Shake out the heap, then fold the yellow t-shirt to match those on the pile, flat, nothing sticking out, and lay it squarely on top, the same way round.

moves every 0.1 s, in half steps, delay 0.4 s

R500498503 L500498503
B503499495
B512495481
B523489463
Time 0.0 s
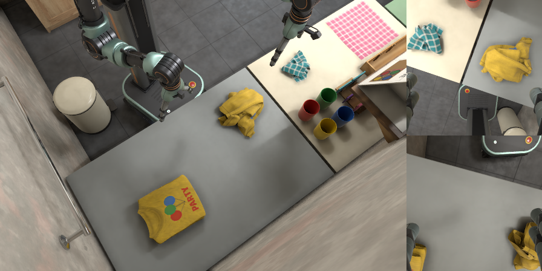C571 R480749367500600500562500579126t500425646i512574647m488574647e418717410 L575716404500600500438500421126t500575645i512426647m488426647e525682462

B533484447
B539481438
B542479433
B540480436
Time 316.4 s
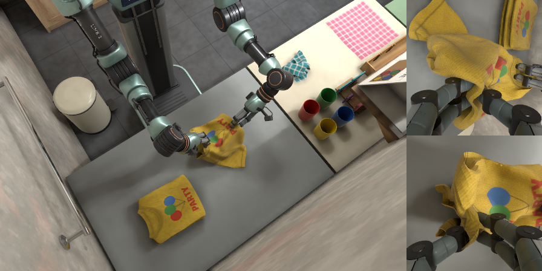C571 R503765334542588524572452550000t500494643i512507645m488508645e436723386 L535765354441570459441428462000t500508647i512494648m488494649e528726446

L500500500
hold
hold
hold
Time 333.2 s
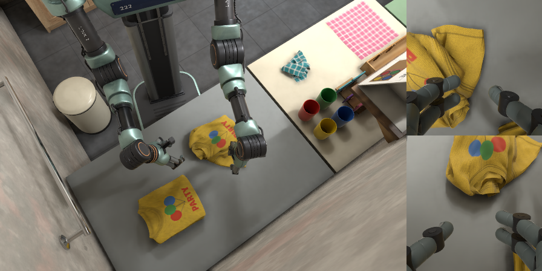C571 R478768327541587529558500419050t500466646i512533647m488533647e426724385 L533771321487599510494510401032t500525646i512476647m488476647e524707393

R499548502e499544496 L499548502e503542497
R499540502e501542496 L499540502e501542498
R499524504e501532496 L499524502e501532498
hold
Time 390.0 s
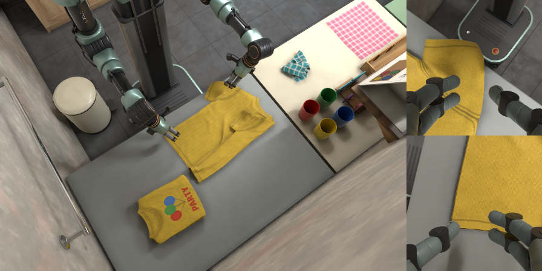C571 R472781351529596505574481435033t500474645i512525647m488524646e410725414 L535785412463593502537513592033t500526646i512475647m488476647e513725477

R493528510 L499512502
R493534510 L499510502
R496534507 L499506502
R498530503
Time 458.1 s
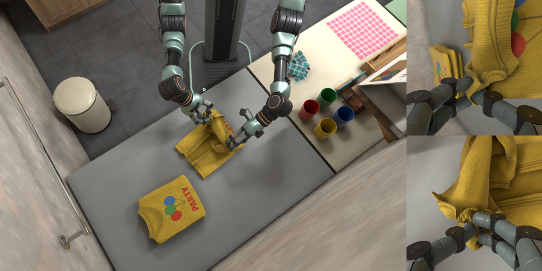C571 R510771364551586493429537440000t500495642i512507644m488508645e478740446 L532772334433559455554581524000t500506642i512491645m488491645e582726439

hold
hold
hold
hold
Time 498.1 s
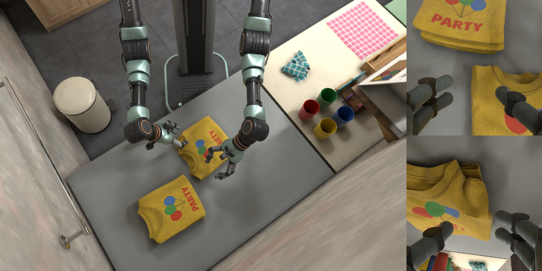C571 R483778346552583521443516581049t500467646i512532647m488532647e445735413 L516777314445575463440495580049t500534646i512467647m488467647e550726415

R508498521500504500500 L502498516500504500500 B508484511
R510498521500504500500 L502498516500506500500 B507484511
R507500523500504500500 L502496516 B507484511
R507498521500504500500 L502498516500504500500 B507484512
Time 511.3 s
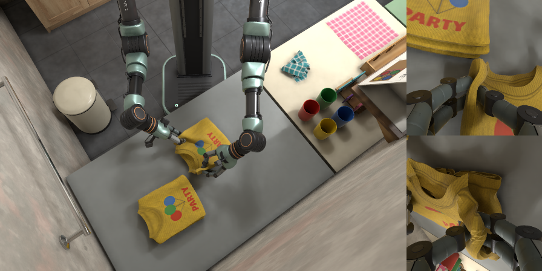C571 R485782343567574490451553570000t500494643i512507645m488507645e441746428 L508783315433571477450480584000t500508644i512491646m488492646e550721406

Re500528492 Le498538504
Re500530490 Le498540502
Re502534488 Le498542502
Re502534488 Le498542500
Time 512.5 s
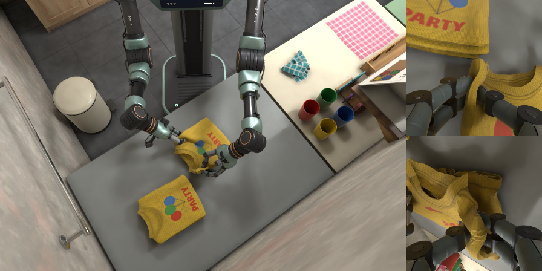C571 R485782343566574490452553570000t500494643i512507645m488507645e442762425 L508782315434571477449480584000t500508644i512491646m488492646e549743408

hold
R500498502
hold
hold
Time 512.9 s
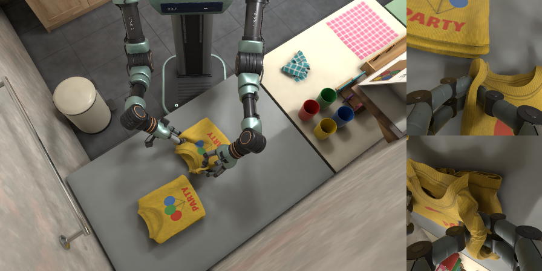C571 R485782343566574490451553570000t500494643i512507645m488507645e442767423 L508782315434571477450480584000t500508644i512491646m488492646e549748408

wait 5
R504490506502498498500 L506490506
R508480510506496496500 L510480510
R510474512508496496500 L514476512
R512476514508496496500 L514476514
R512480514508496494500 L516480512
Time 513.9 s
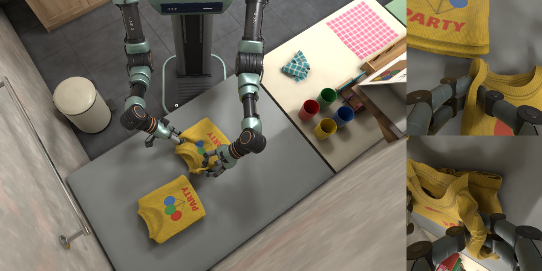C571 R485782343567574490451553570000t500494643i512507645m488507645e442767423 L508782315433571477450480584000t500508644i512491646m488492646e549748408

R512482514508496494500 L516482512
R512488514508496494500 L518486513
R514490514508496494500 L518490515
R516496516506496496500 L518496517
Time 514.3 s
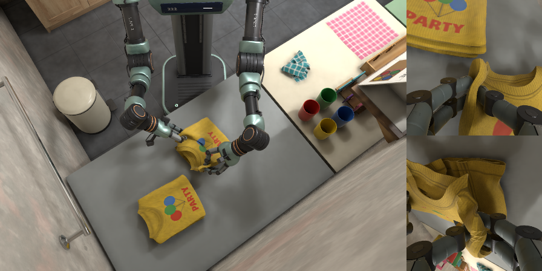C571 R486778345569573496451550571000t500494643i512507645m488507645e443766421 L510778317434571477450480584000t500508644i512491646m488492646e550750409

R516498516506498498500 L518498517
R515500518506498498500 L518498517
R515498518506498496500 L520498517
R515500518506496496500 L519500519
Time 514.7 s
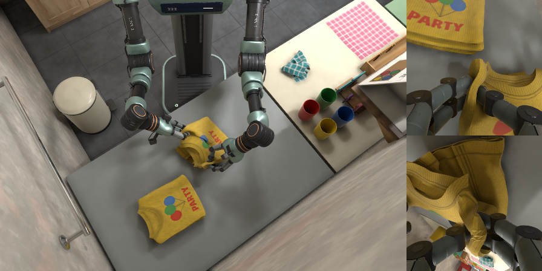C571 R489775348572570502451548573000t500494643i512507645m488507645e444765420 L513776319434571477450480584000t500508644i512491646m488492646e552752410

R517500519 L519498519
R519500521504498498500 L519500521
R517500521504498498500 L519500519
R510500514504498498500 L514500512
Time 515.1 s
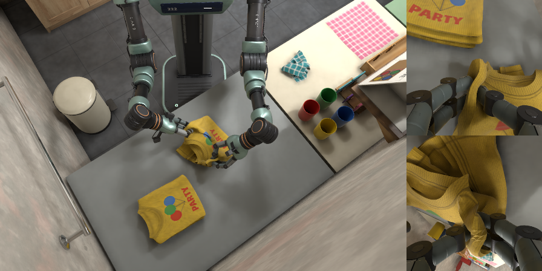C571 R493775351573568506451546574000t500494643i512507645m488507645e446766421 L517776322434571477450480584000t500508644i512491646m488492646e554755413

R504498506
R500498502 L500498502
hold
hold
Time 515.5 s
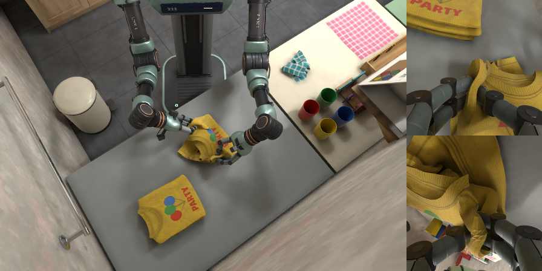C571 R496776355574567509450545574000t500494643i512507645m488507645e449766423 L521776325434571477450480584000t500508644i512491646m488492646e557757415

hold
hold
hold
hold
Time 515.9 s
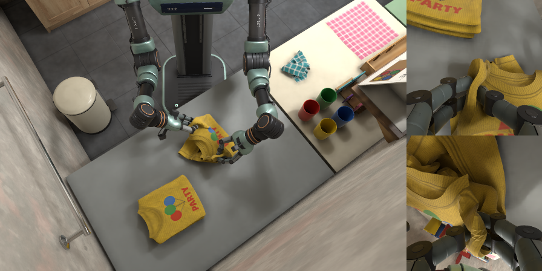C571 R497776355574566510450544575000t500494643i512507645m488507645e449766423 L522776326433571477450480584000t500508644i512491646m488492646e557758416

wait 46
R494498494498502502500 L494496498
R488498488496502504500 L488494494
R483500481496502504500 L484492490
R482502483496502502500 L484492490
R484502484494502502500 L484492490
R486502484494502504500 L486492492
R488502484494502504500 L486492492
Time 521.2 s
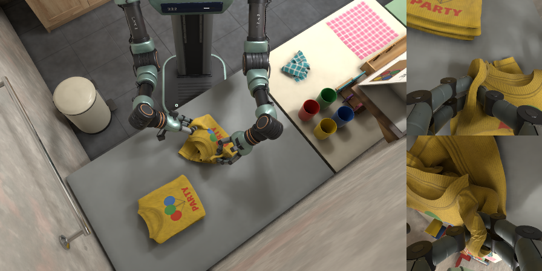C571 R496776353573568509450545574000t500494643i512507645m488507645e449766423 L521776325433571477450480584000t500508644i512491646m488492646e557757415

R488502486496502504500 L486492490
R488506486496502502500 L486492490
R488508486494502502500 L486494492
R488510486494502504500 L486492492
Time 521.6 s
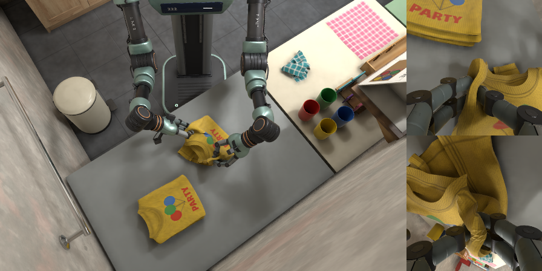C571 R492777349572569505450546573000t500494643i512507645m488507645e446765421 L518775322434571477450480584000t500508644i512491646m488492646e555755413

R490512486494502504500 L486492492
R490516486494502504500 L486492492
R492518488496502504500 L486494492
R494510494498502502500 L490494496
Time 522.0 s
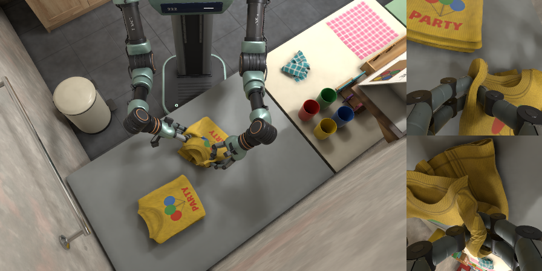C571 R490779346571571502450548572000t500494643i512507645m488507645e445764420 L515774320433571477450480584000t500508644i512491646m488492646e553753411

hold
hold
L502498502
hold
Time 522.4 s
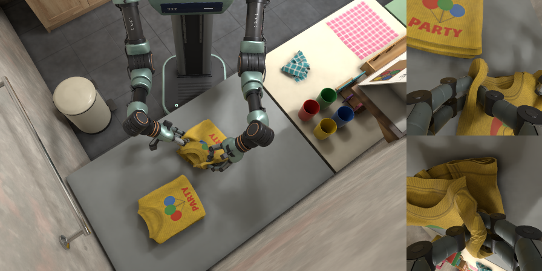C571 R488782343569573499450549571000t500494643i512507645m488507645e444764419 L512773318433571477450480584000t500508644i512491646m488492646e551750409

hold
hold
hold
hold
R498506496
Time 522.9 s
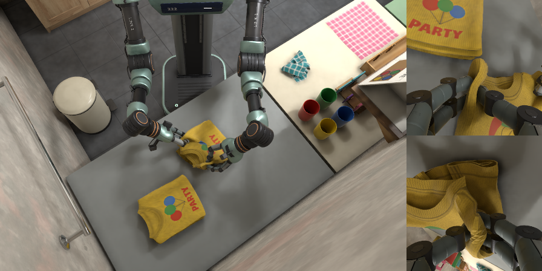C571 R488782343569573498450549572000t500494643i512507645m488507645e443764419 L512773317433571477450480584000t500508644i512491646m488492646e551750409

R494516490
R492522488
R492522488
R492522488
R492520490
R494514496
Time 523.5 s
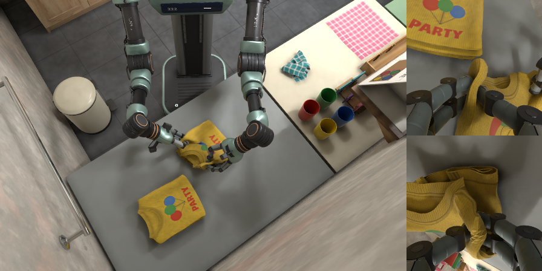C571 R487785341569573498450549572000t500494643i512507645m488507645e443764419 L512773317433571477450480584000t500508644i512491646m488492646e551750409

R496506504
R496502508
R496500508
R494498510t500512493i500490495m500489495
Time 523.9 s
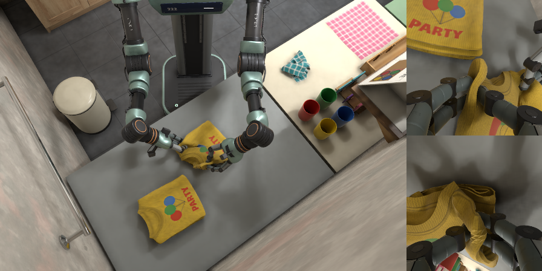C571 R486790338569573498450549572000t500494643i512507645m488507645e441763418 L512773317434571477450480584000t500508644i512491646m488492646e551750409

R494498512t500501499i500499499m500499499
R494496512t500488502i500511501m500511501
R494496510t500491502i500508501m500508501
R496496508t500484502i500516501m500515501
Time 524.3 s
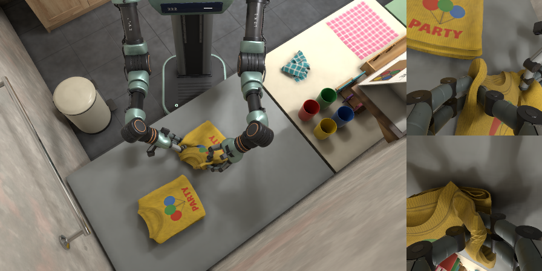C571 R485790339569573498450549572000t500494643i512507645m488507645e441764418 L512773317433571477450480584000t500508644i512491646m488492646e551750409

R496496508t500493501i500506501m500505501
R496494508t500491500i500509500m500509500
R496494508498500500500t500497500i500503500m500504500
R490488506494494500500t500489500i500511500m500512500
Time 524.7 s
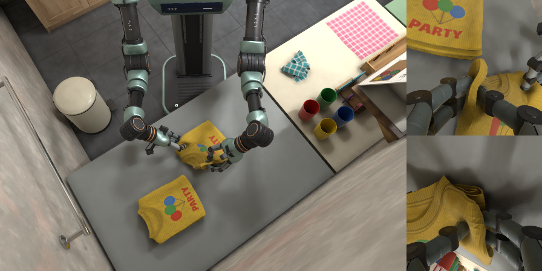C571 R484790341569573498450549572013t500485645i512515646m488515646e440765420 L512773317433571477450480584000t500508644i512491646m488492646e551750409

R482482503490488500500t500485500i500515500m500515500
R480478497488486500500m500513500
R480482497488486500500
R484484496488484500500
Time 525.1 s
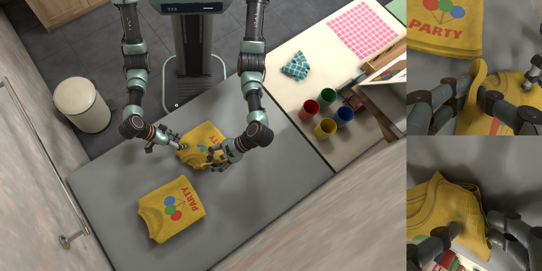C571 R483789342569573498450549571031t500475646i512523647m488523646e439766421 L512773317433571477450480584000t500508644i512491646m488492646e551750409

R486484496488484500500t500497500i500504500m500504500
R488486492482480499500t500489500i500512500m500512500
R492488490478474499500t500488500i500513500m500513500
R494488486476470497500
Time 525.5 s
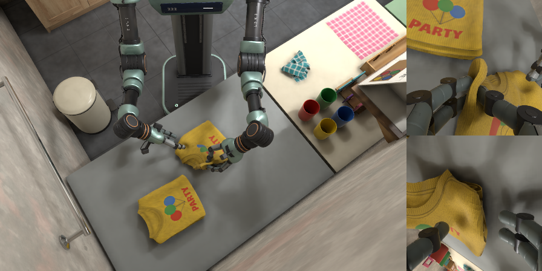C571 R479786342569572499443555561059t500461645i512537647m488537646e436765420 L512773317434571477450480584000t500508644i512491646m488492646e551750409

R496488484474470497500
R499490482474470499500
R501490482474470499500
R505492482476470499500
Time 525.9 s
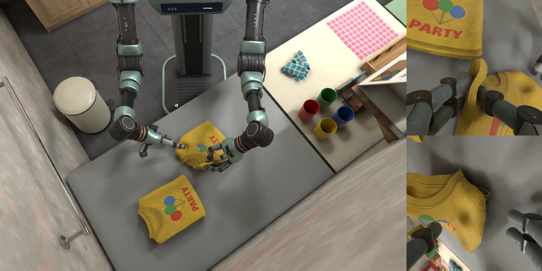C571 R477783340569572500435562544080t500451646i512548647m488548647e434763417 L512773317434571477450480584000t500508644i512491646m488492646e551750409

R507494482476472499500
R510496484476472497500
R512500486476472497500
R514500484476472497500
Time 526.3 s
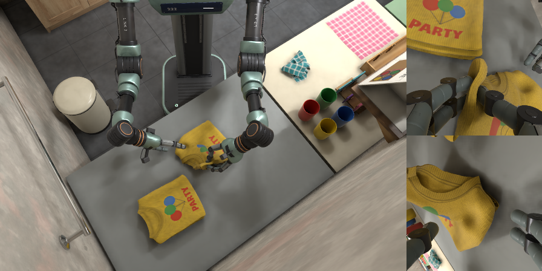C571 R476782336570572503429569517085t500449645i512551647m488550647e434759412 L512773317434571477450480584000t500508644i512491646m488492646e551750409

R516500484476474499500
R518502485476474499500
R522506485478472499500
R525508483478472497500
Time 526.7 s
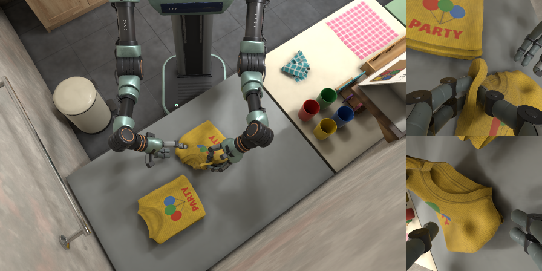C571 R479782332570571505429570491085t500449645i512551647m488550647e435755408 L512773317434571477450480584000t500508644i512491646m488492646e551750409

R524506485478476497500
R516504492486484500500
hold
hold
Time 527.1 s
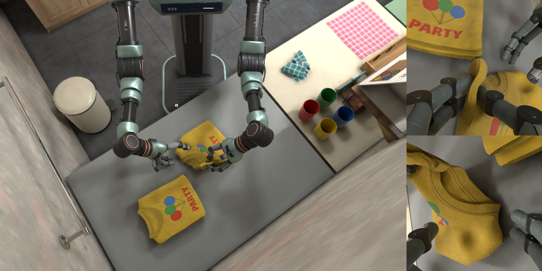C571 R483783328569572508434567466085t500449645i512551647m488550647e438750404 L512773317434571477450480584000t500508644i512491646m488492646e551750409

hold
hold
R494484506486490504500t500506500i500496500m500496500 L502502500
R490470508474480505500t500507500i500490500m500495500 L504506496
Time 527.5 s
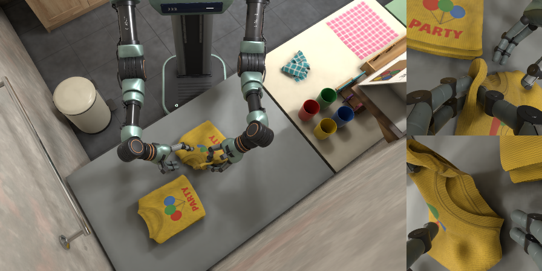C571 R485784326569572508439565454085t500449645i512551647m488550647e440745401 L512773317433571477450480584000t500508644i512491646m488492646e551750409

R490464512468476507500i500495500m500495500 L504508496
R492468514470476509500t500502500i500495500m500495500 L504508496
R492474514468474509500i500496500m500495500 L504510494
R492476512468474507500m500495500 L504508494
R492484514470474507500t500502500 L504508494
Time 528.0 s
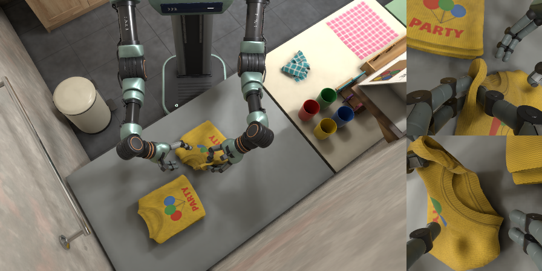C571 R484781327567574506441559445078t500453646i512547647m488548646e440747402 L512774317433571477450480584000t500508644i512491646m488492646e551749408

R494486514468474509500 L504508496
R496494516466468509500t500508500i500494500m500495500 L504508496
R498496516466460507500t500502500i500498500m500498500 L504508496
R499500518466458507500t500501500i500501500m500501500 L504508494
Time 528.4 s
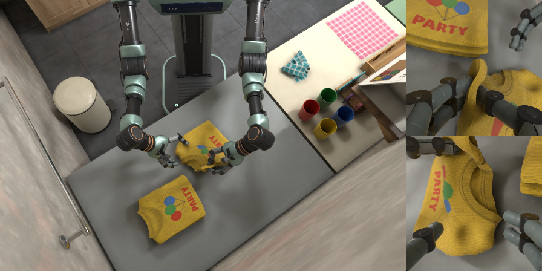C571 R482776329562578500449540424070t500455646i512541647m488542646e441751405 L513776315433571477450480584000t500508644i512491646m488492646e552748407

R499500518464458507500m500502500 L504508494
R501502520464456509500 L504508494
R503500518464456509500 L504508496
R504500516464456509500 L504508496
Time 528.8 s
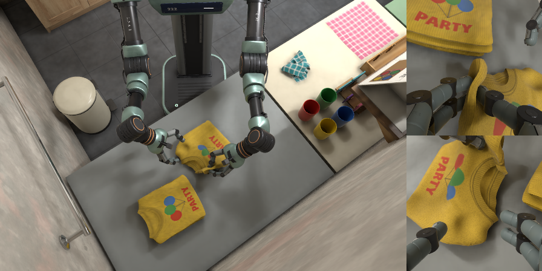C571 R481775331558581495468517407061t500460646i512538647m488538647e442755409 L514778314433571477450480584000t500508644i512491646m488492646e552747407

R506502516464456509500 L504510496
R506504512470456509500
R506504508478458509500
R506506506480458511500
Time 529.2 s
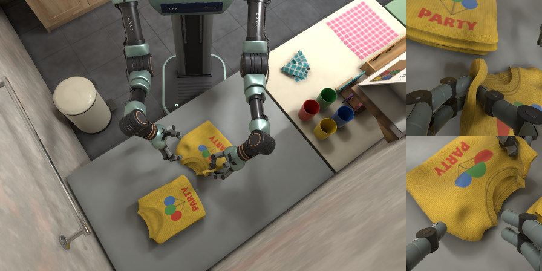C571 R481775334555583491497491400064t500459646i512540647m488540646e445758413 L514780312433571477450480584000t500508644i512491646m488492646e553745405

R506508508480458511500 L500498502
R506512508480458511500
R506512508482458513500
R506514506482458513500
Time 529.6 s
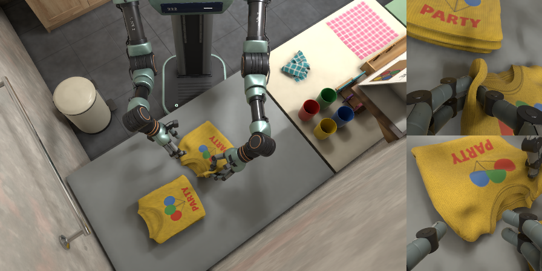C571 R482776337553584490528471408064t500459646i512540647m488540646e447760415 L515782311433571477450480584000t500508644i512491646m488492646e553744405

R506514504482462511500
R502510504488474508500
hold
hold
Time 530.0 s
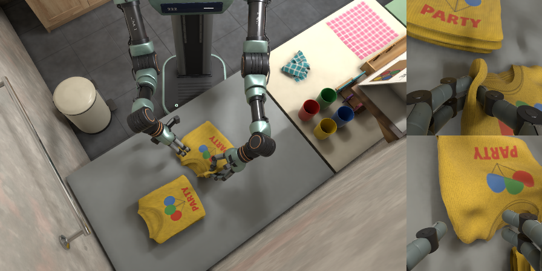C571 R483779338548588493556463426064t500459646i512540647m488540646e450760415 L515782311433571477450480584000t500508644i512491646m488492646e553744405

hold
R502510500504500504500t500502500i500498500m500498500
R504524500510500508500t500509499i500493500m500493500
R506530500512498510500t500503500i500498500m500498500
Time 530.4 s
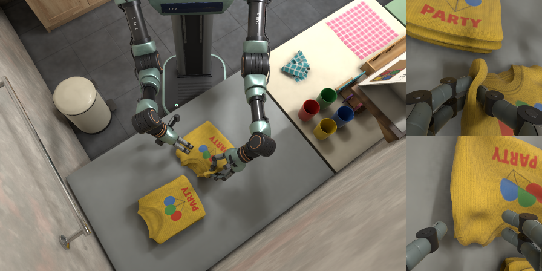C571 R484781338544590494571461441064t500459646i512540647m488540646e452759415 L515782311433571477450480584000t500508644i512491646m488492646e553744405

R506526500512498510500t500510498i500492499m500492499
R502524500512500510500t500498500i500501500m500501500
R500520500512500510500i500501500m500501500
R500518502
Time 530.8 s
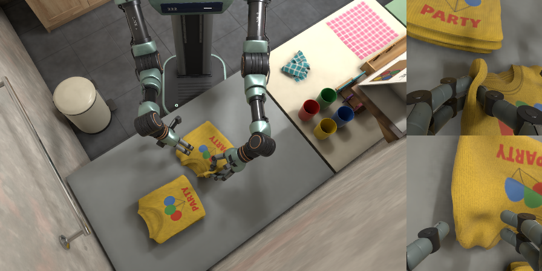C571 R485785338541591498572467440056t500463645i512537647m488537647e453758414 L515782311434571477450480584000t500508644i512491646m488492646e553744405

R500514502
R500514502
R500512502
R500508502500500500500
